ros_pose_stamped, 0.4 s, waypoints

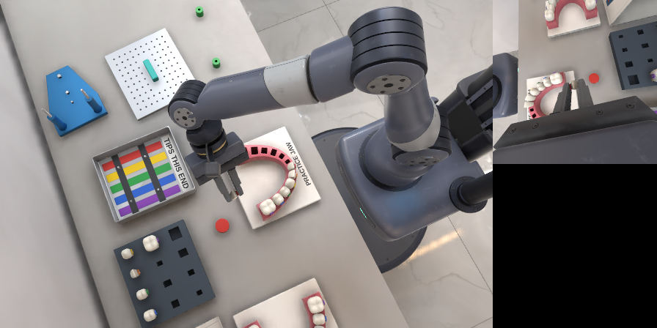R 459 -56 988, -5 61 -79, 99 10 1, 17. Base. Camera 512 128 1868, -11 -25 -96, -91 41 0
pose: {position: {x: 0.4590, y: -0.0563, z: 0.9884}, orientation: {x: -0.634, y: -0.703, z: -0.218, w: 0.236}}
gripper: {position: 0.0167}
base: {forward: 0.0000, left: 0.0000, turn_left: 0.000}

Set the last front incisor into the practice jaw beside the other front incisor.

pose: {position: {x: 0.3057, y: -0.0955, z: 0.9721}, orientation: {x: -0.607, y: -0.728, z: -0.205, w: 0.245}}
gripper: {position: 0.0000}
base: {forward: -0.0001, left: -0.0001, turn_left: 0.000}
